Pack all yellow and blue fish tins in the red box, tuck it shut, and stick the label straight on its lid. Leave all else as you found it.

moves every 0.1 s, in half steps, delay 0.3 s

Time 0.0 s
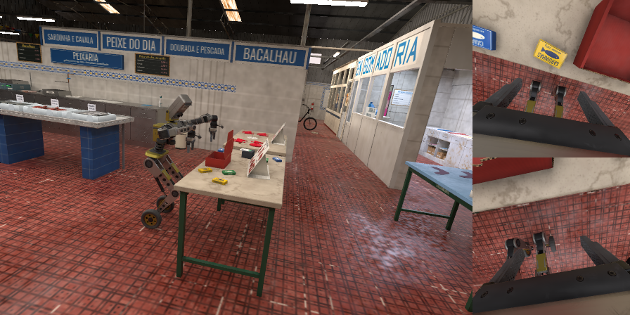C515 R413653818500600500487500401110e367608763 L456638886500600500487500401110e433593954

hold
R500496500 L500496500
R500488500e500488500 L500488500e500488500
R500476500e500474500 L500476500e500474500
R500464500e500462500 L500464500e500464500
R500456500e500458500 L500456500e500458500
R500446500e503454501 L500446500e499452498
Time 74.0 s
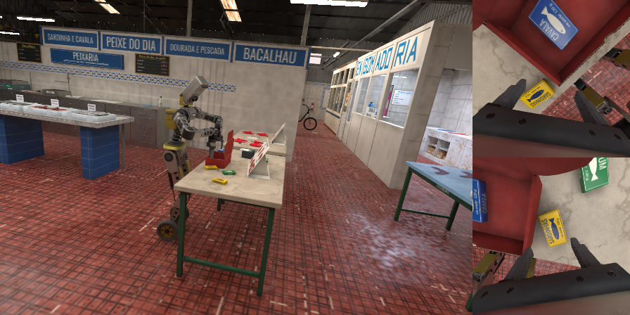C515 R461653786500600500530500404074e420595727 L467654869500600500403500475095e462594941

L501504552501548502500
L501502547500546500500
L502502533500532500500
L503500517500516500500
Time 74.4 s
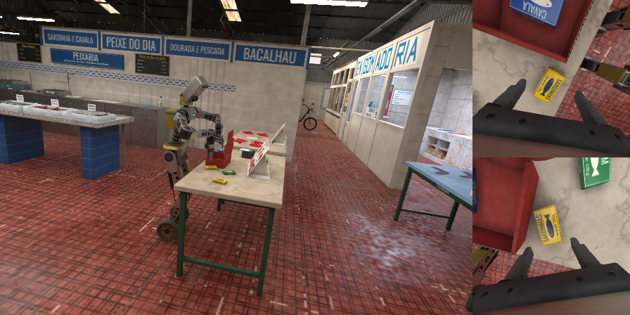C515 R459655784500600500534500406074e417595725 L468655881500600500401500512095e455591951

R502502499
L500500500
hold
hold
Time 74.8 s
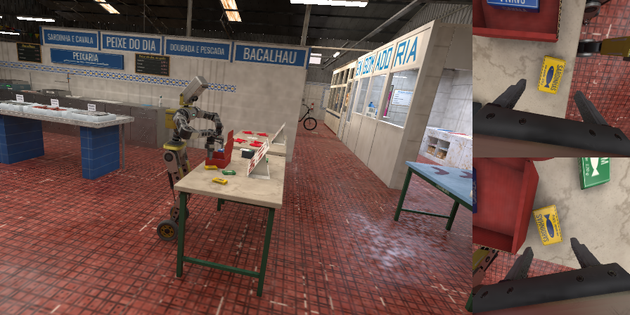C515 R459655784500600500534500406074e417595725 L468655888500600500406500535095e450588957

R500530500 L500532500500502500500
R500560500500498500500 L502564499e504520491
R500572500 L502574499500502500500
R500570500 L500570500
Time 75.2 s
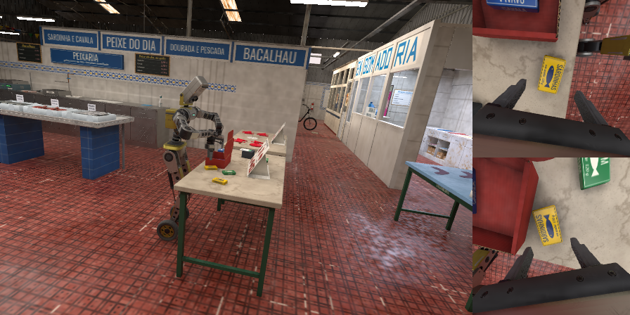C515 R460658783500600500533500406074e417595726 L468658888500600500407500536095e450589957

R500568500 L498566501
R500562500 L500560500
R500538500 L502536499
L500512500
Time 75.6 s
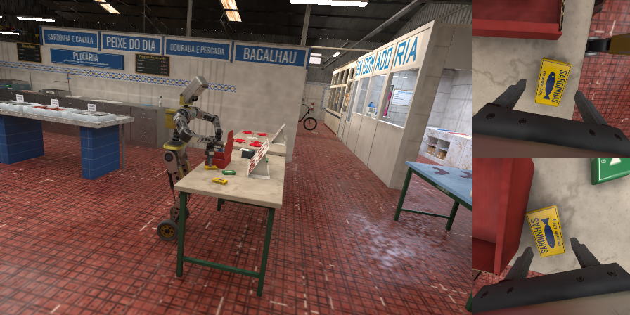C515 R460673783500600500534500406074e417601728 L468673888500600500407500537095e451595954

hold
R500500500500500500460 L498500501500500500460
R500500500500500500460 L500500500500500500460
R500500500500500500460 L500500500500500500460
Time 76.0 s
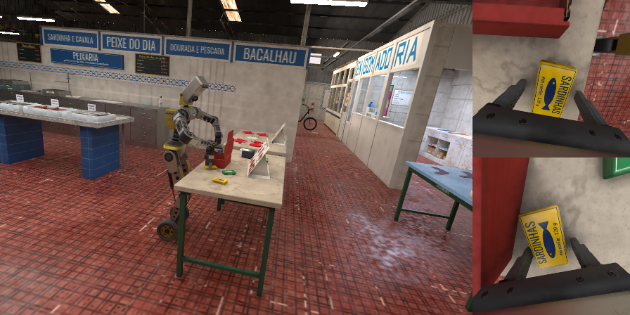C515 R460678783500600500534500406074e417603729 L468678888500600500407500537095e451597953

R500500500500500500490 L500500500500500500460
R500500500500500500490 L500500500500500500490
R500500500500500500490 L500500500500500500490
L500500500500500500490
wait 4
R500456496 L500458500
R497412490 L500420500500498500500
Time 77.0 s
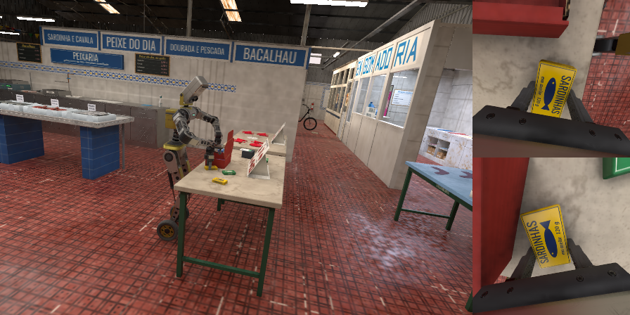C515 R460678783500600500534500406060e417603729 L468678888500600500407500537059e451597953

R498392488e492448477 L503412496500490500500
R498398492500502500500 L504432495500480500500
R509416511500510500500 L508454493500466500500
R515438540500518500500 L510472492500454500500
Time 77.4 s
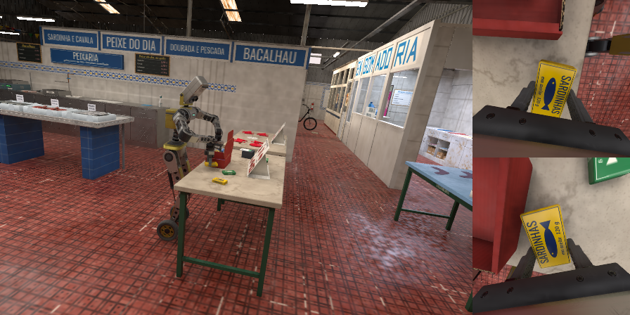C515 R459663782500600500534500406060e416597725 L468665888500600500406500534059e450593956

R526466572500528500500 L510482490501446502500e511494491
R535486595500536500500 L510486490501444502500
R538496605500540500500 L510486490500444500500
R536498606500540500500 L510486490500444500500
